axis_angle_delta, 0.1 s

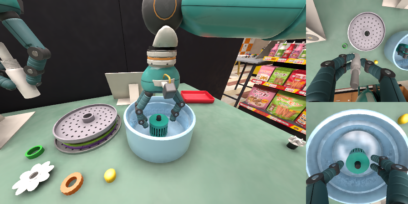R 418 -77 61, 0 0 -100, 0 100 0, 64, tips 0 -41 146, 12 41 147, -12 40 147. L 415 180 193, 1 0 -100, 1 -100 0, 11, tips 0 14 144, 12 -13 146, -12 -14 146. Base. Head -11 30. Camera 195 -17 248, 85 -16 -50, -19 -98 0

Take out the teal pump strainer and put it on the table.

right position: 0.0 0.0 -0.4; rotation: 0.22 -0.96 0.19 0.1; gripper: 6.4; thumb: 0.0 0.0 0.0; index: 0.0 -0.1 0.0; middle: 0.0 0.0 0.0
left position: 0.0 0.0 0.0; gripper: 0.0; thumb: 0.0 -2.2 -1.2; index: 0.0 1.9 -0.9; middle: 0.0 2.0 -0.9
base: 0.0 0.0 0.0
head: 0.1 -0.1
